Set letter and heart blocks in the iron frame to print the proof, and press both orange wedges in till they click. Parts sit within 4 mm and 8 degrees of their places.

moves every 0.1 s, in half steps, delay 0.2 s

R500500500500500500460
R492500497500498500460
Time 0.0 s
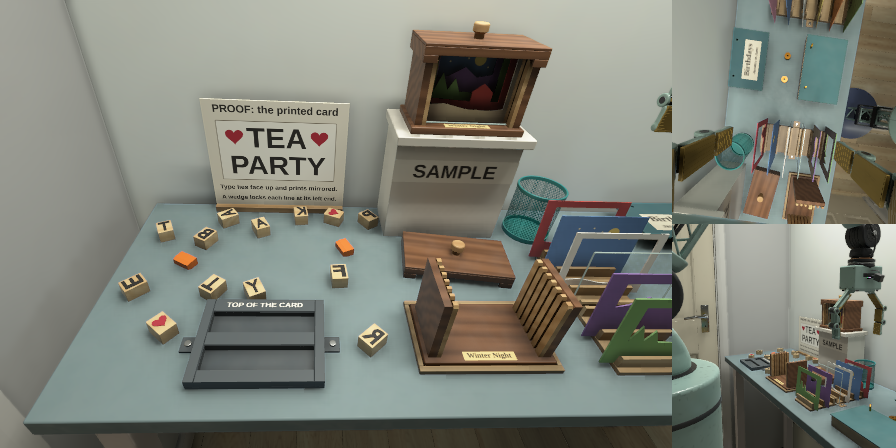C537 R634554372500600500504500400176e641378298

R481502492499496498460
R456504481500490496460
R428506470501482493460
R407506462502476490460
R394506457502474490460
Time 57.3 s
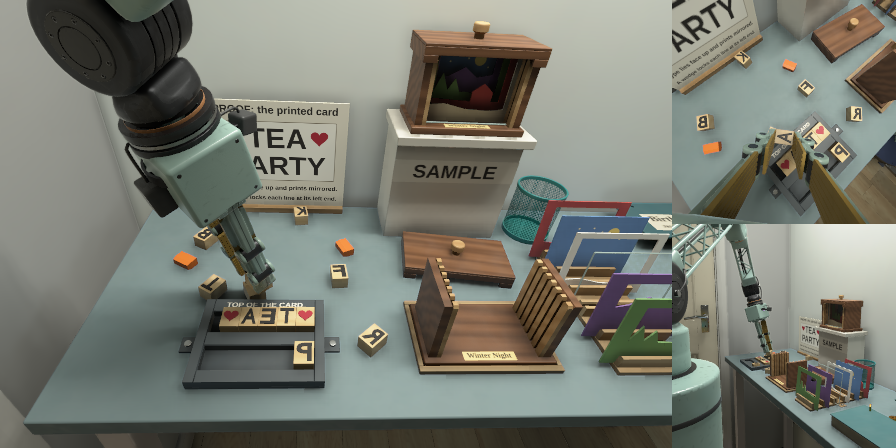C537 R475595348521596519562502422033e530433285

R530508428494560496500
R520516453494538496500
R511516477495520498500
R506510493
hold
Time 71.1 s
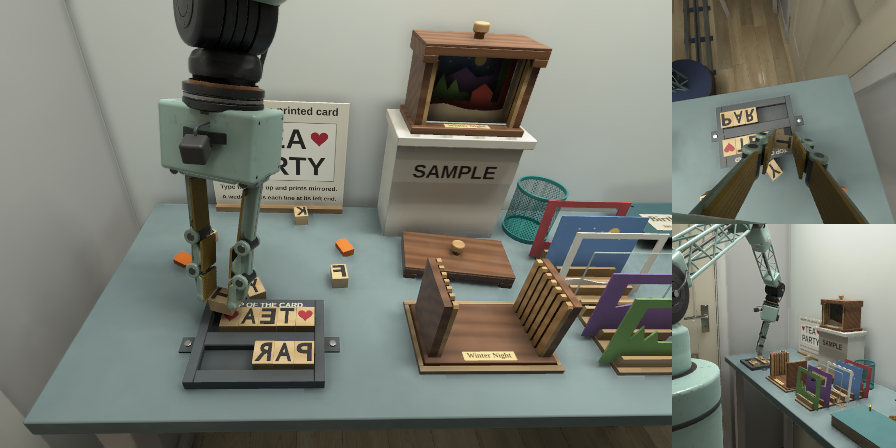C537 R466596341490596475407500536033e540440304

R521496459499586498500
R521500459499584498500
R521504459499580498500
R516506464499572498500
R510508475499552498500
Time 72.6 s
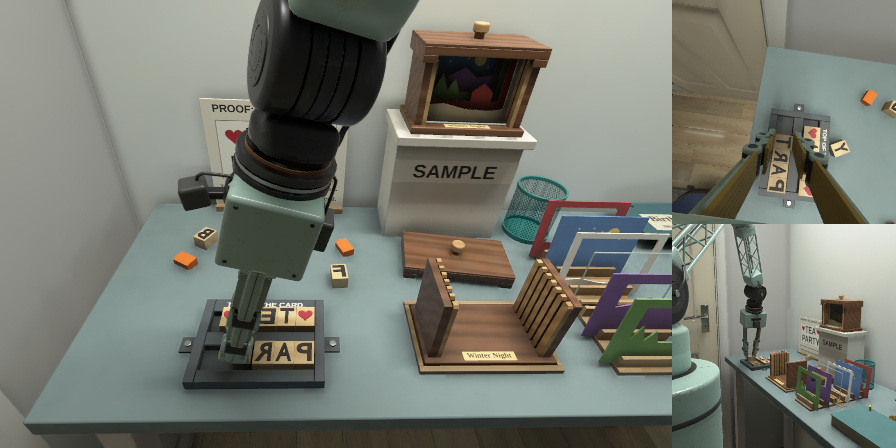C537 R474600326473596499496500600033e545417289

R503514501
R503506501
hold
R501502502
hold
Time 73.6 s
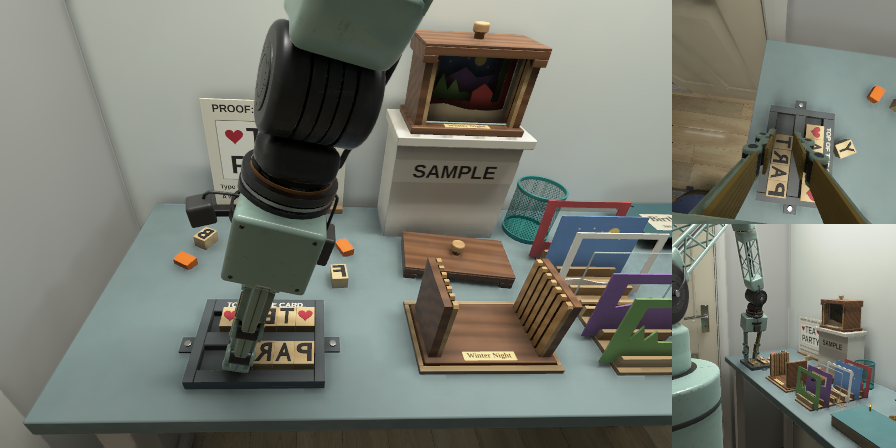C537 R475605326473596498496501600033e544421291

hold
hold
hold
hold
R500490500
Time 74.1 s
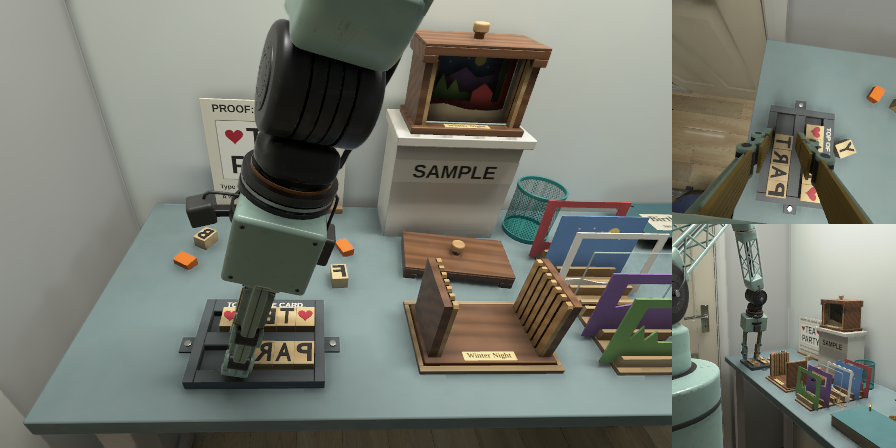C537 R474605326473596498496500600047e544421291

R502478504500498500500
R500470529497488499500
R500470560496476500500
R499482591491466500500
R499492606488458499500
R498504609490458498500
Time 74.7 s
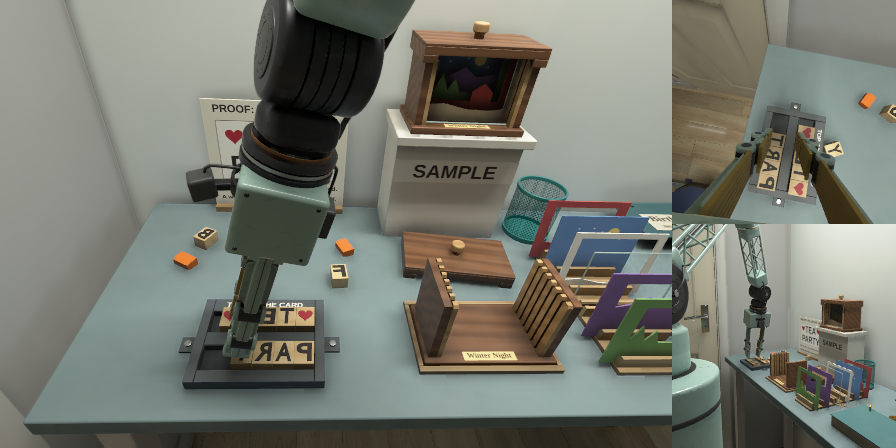C537 R474599332474596495487502599047e547420294

R497508597493462499500
R496512566496474500500
R494518538498484501500
R496514515
hold
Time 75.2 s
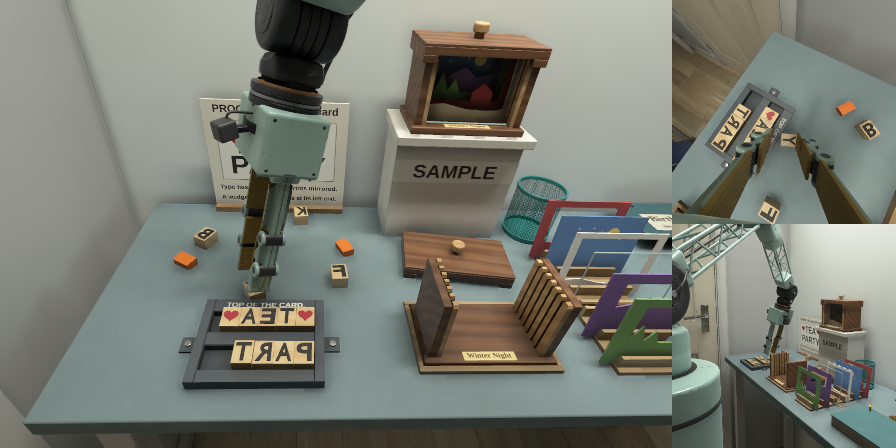C537 R474599357481596478455511589047e550437312

hold
R498500501501500502500
hold
R499504498
R497512495
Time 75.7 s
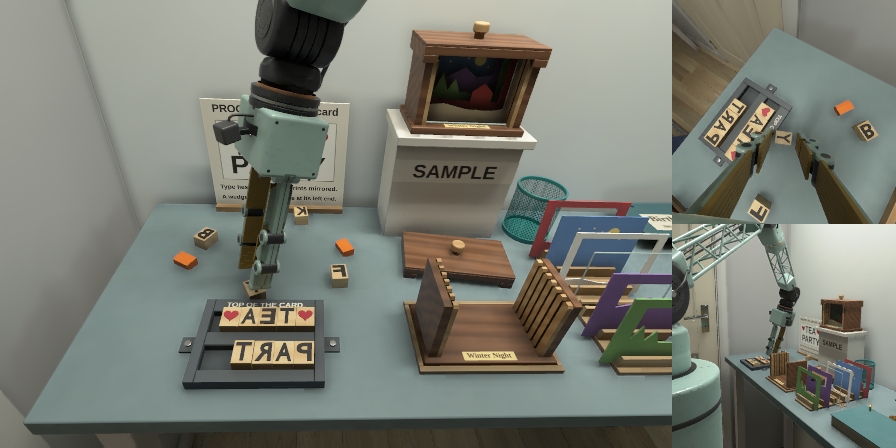C537 R474601359481596478452511587048e549440314

R495522494
R493526494
R496520495
hold
R500504500
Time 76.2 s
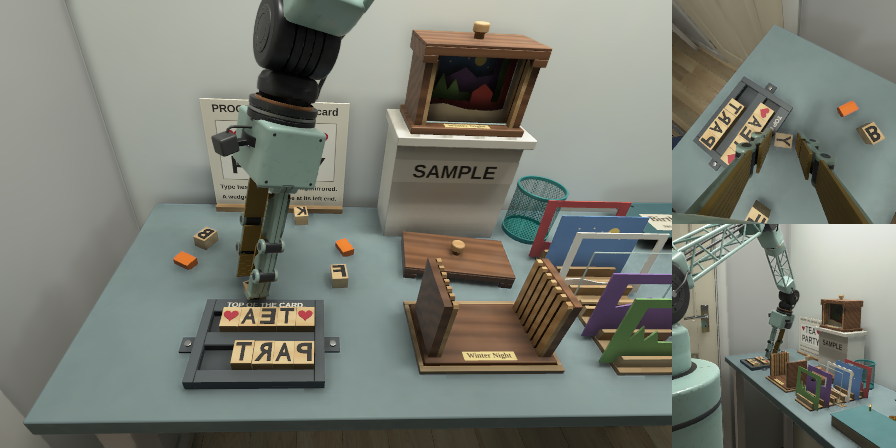C537 R473605358481596478452511587048e548443315

hold
R500502500500500500460
R500500500500500500460
R500500500500500500460
R500500500500500500490
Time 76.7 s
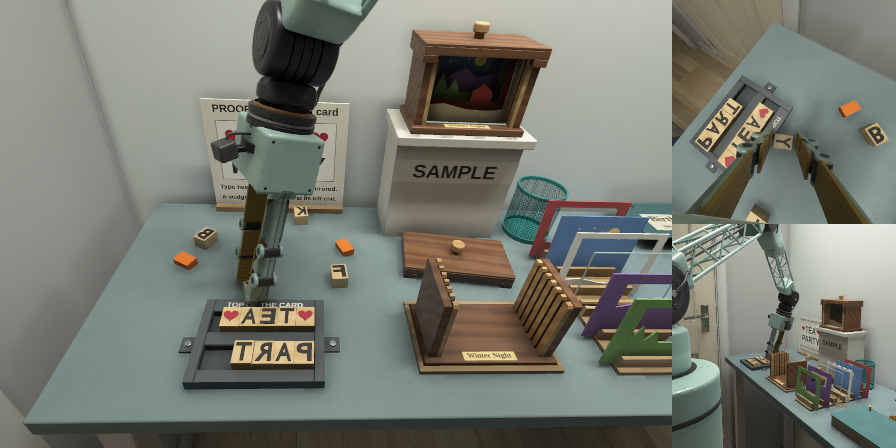C537 R472607357481596478452511587040e547444315

R500500500500500500490
R500500500500500500490
hold
hold
hold
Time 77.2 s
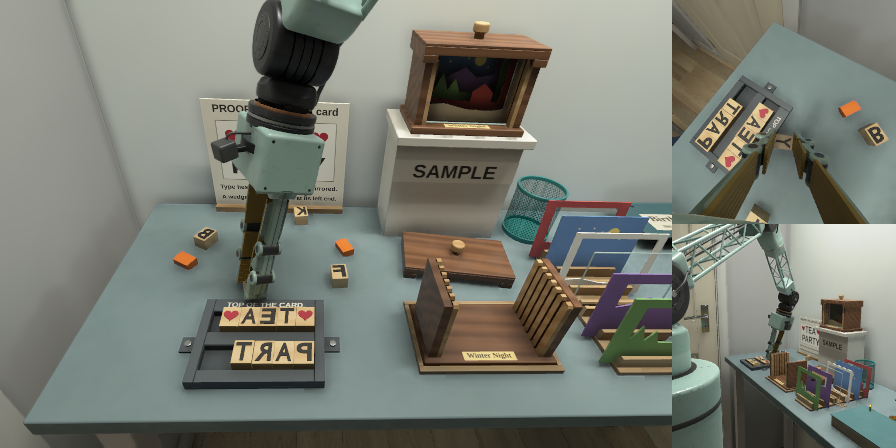C537 R472606357481596478452511587033e547444315

hold
R500486500
R500468496500504500500
R497448475503518501500
R493442448505534502500
R486452414510548502500
R483472393509554500500
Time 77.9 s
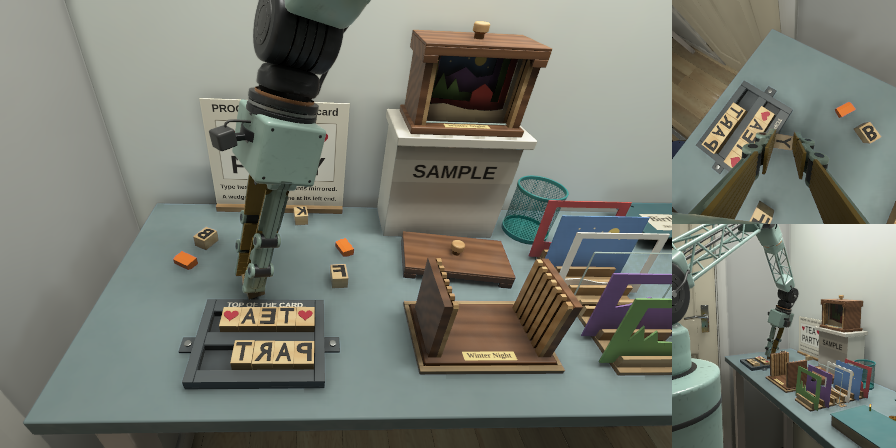C537 R472601356479595479457510590033e549437312

R481494390506542499500
R483508402504524498500
R487518435499510498500
R493522466
R498516490496500500500
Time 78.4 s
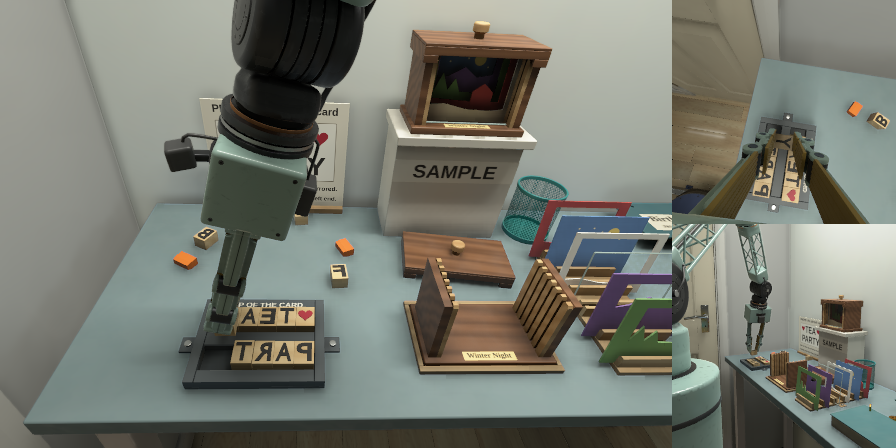C537 R468595330472596497494501600033e546418290

R499506498
hold
hold
hold
R500508500
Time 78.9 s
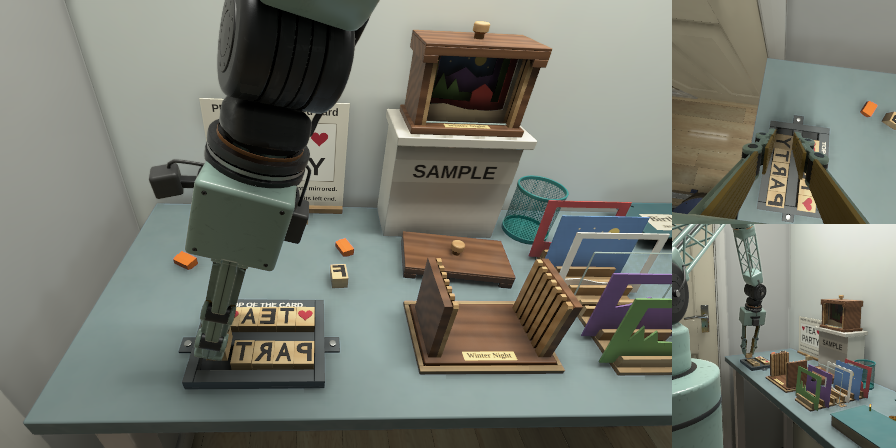C537 R467598325472596496496503600033e544419288

R500518500
R498528501500498500500
R500530500
R503524501
R504516500
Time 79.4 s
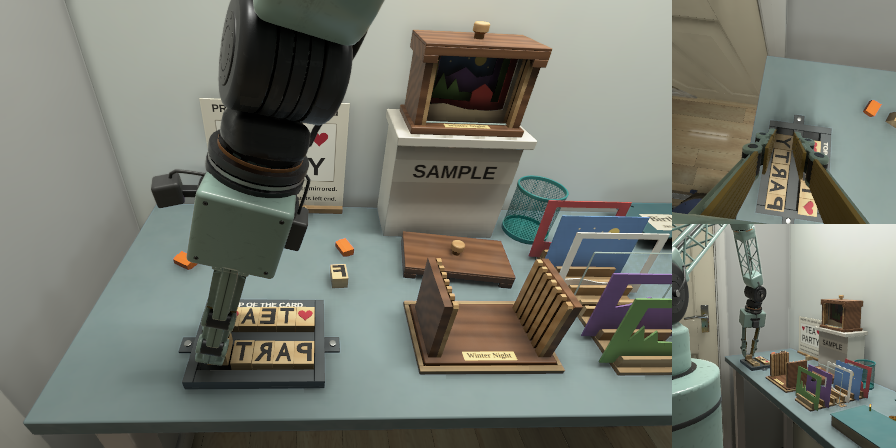C537 R467601325473596496496503600033e542421289

hold
R503502501
hold
hold
R500500500
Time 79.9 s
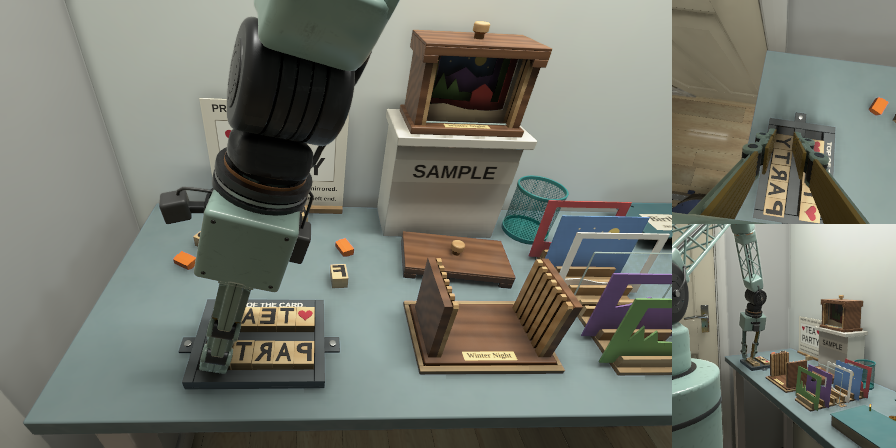C537 R468605325472596496495503600033e541424291

hold
hold
hold
R500500500500500500513
hold
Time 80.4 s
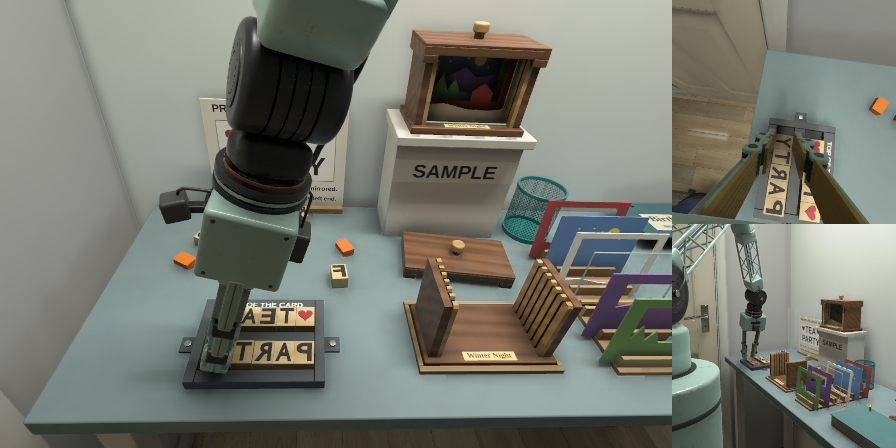C537 R468605325472596496495503600033e541424291

hold
hold
hold
hold
R500496500
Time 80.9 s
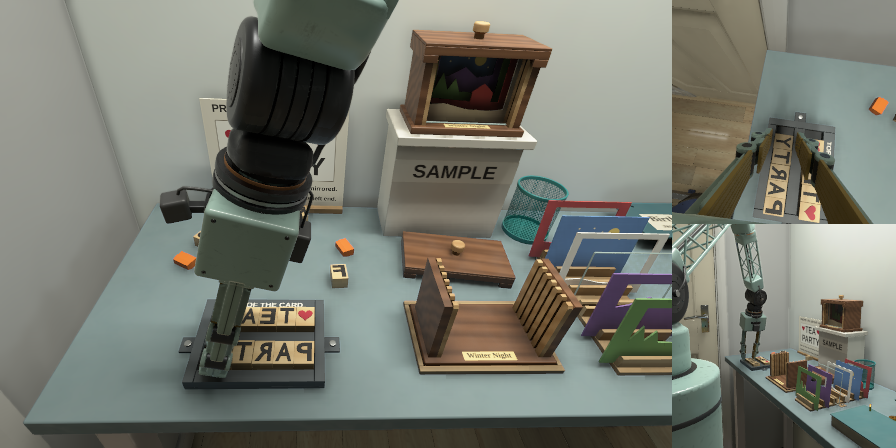C537 R468605325472596496495503600047e541424291

R501484502
R494476512499494498500
R479472539499478498500
R462480569502460499500
R452494591502448499500
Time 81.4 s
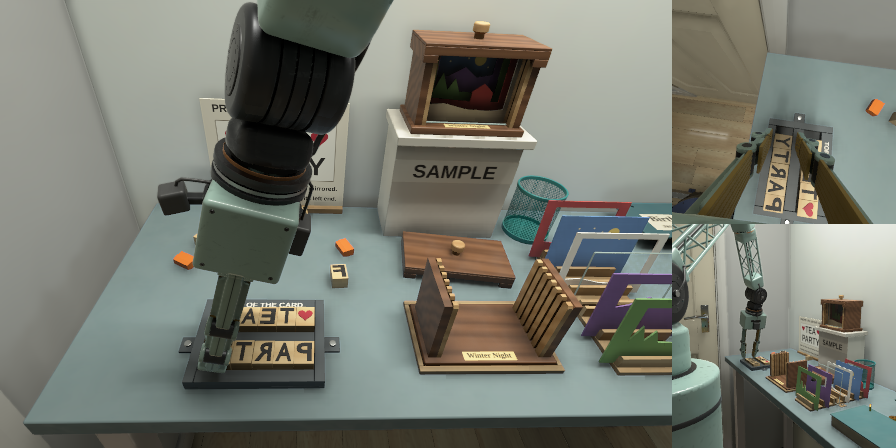C537 R468602326473596495494503600046e542422290

R449502599501444502500
R448508600501444502500
R450508595502446504500
R452508585504452505500
R454510577504456505500
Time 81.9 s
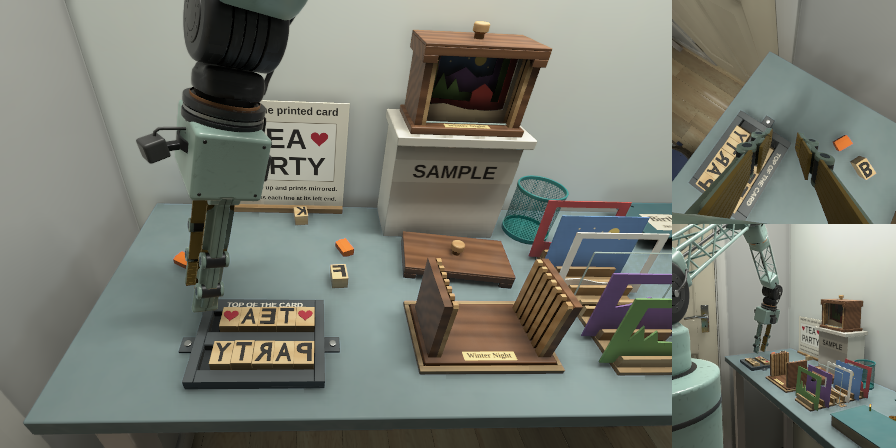C537 R456599349480597484450504587046e540439304

R458506571503460505500
R462512564503464505500
R465516556503466505500
R469516541503474505500
R477520526503484505500
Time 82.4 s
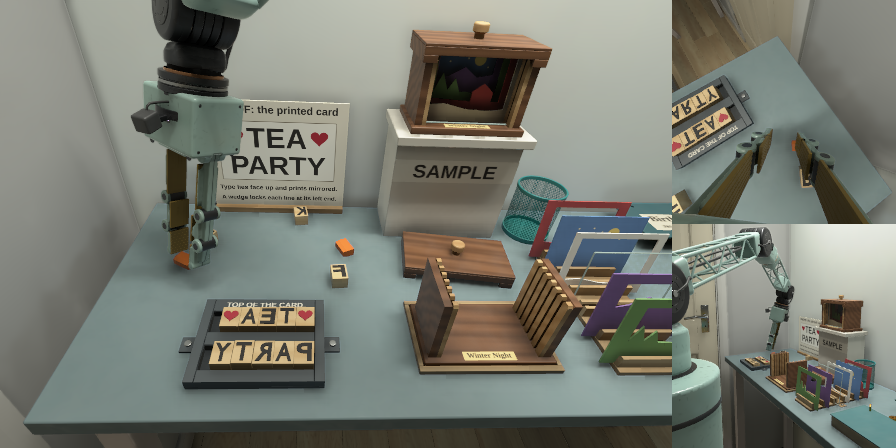C537 R445601369487597478419503559046e534469315

R486516513503492505500
R493508503
hold
hold
hold
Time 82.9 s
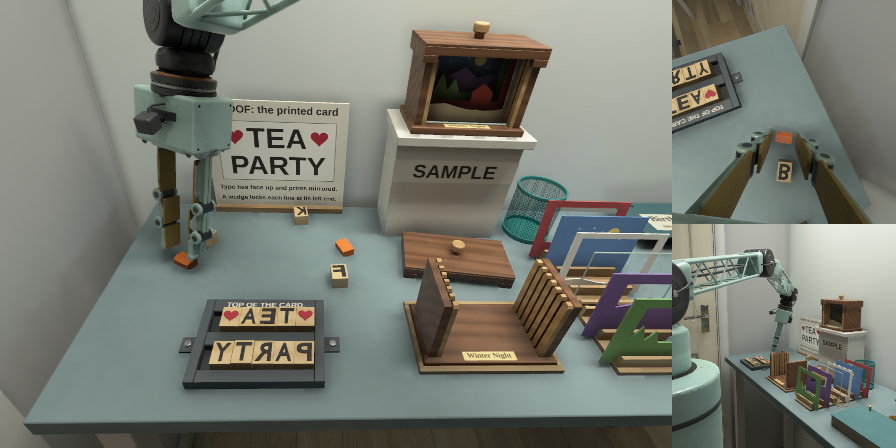C537 R440604376489597477411501546046e532487318

R499510498
R497520495
R495526494
R496524495
R498514496
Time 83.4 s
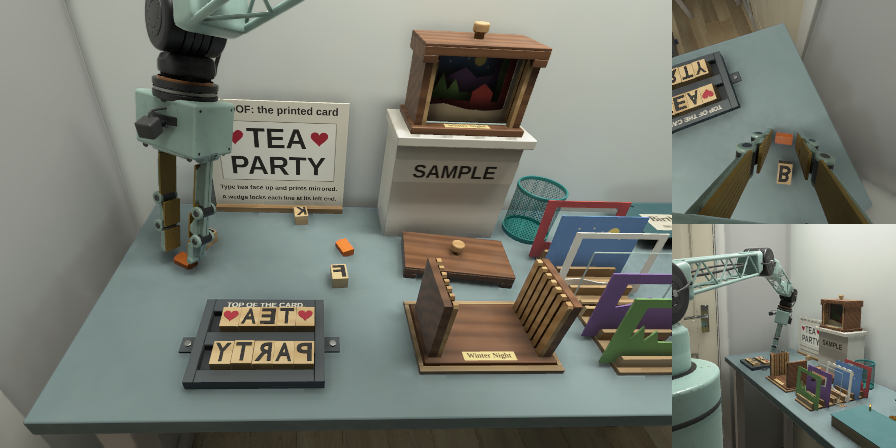C537 R440606375488597477412500547046e532486318

hold
R500498500
R501500502502500499460
R500502500502500499460
R499500498500500500460
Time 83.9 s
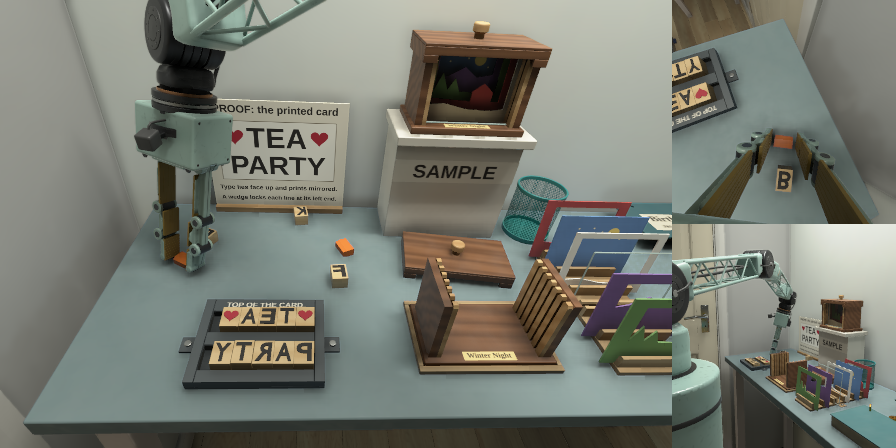C537 R439609374488597477412500547046e531488318

hold
R501500502500500500464
hold
R500500500
hold
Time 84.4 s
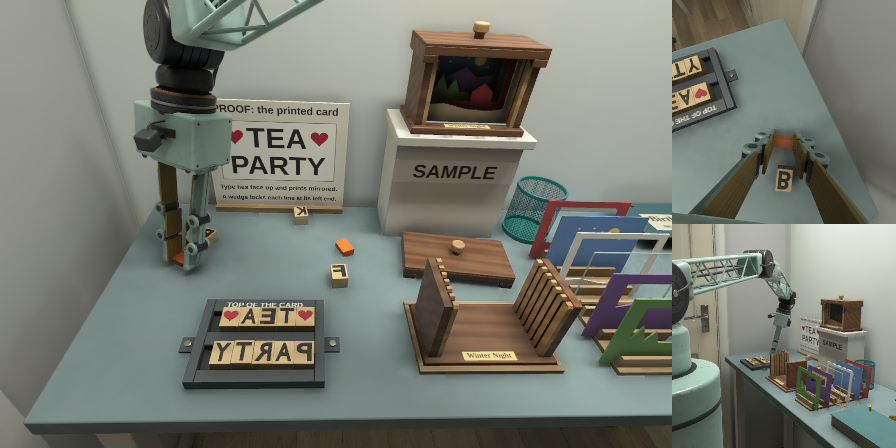C537 R439609374488597478412500547034e531488318

hold
hold
R500488500
R498474496500504500500
R493458481500520500500
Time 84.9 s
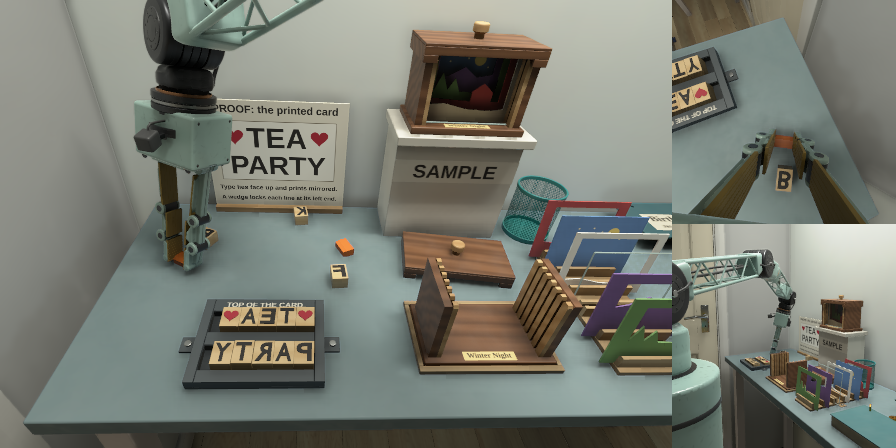C537 R439609374488597478412500547033e531488318

R486454460499538498500
R478466440499556498500
R472488427502568499500
R474510431502566499500
R477518442500556500500
